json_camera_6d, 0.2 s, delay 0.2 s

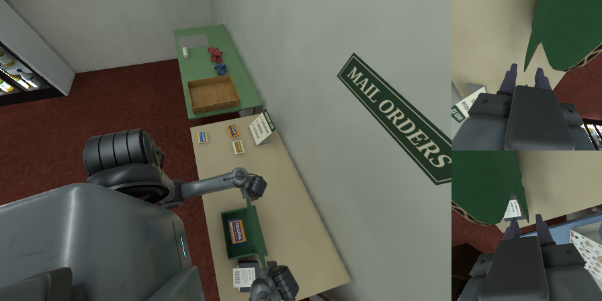R 184 528 650, 0 54 84, 100 -6 4, 37. L 121 229 807, -3 39 92, -96 25 -13, 40. Base. Head 70 62. Camera 1064, 0 -47 -89
{"right": {"position": [0.184, 0.528, 0.650], "rotation": [-0.074, -0.836, 0.543, 0.997, -0.064, 0.038], "gripper": 0.037}, "left": {"position": [0.121, 0.229, 0.807], "rotation": [0.287, 0.885, -0.366, -0.958, 0.255, -0.135], "gripper": 0.040}, "base": [0.000, 0.000, 0.000], "head": [1.218, 1.087]}

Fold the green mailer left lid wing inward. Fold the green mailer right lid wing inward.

{"right": {"position": [0.183, 0.549, 0.681], "rotation": [-0.105, -0.837, 0.537, 0.994, -0.095, 0.046], "gripper": 0.037}, "left": {"position": [0.120, 0.244, 0.841], "rotation": [0.255, 0.893, -0.370, -0.967, 0.227, -0.117], "gripper": 0.040}, "base": [0.000, 0.000, 0.000], "head": [1.217, 1.087]}
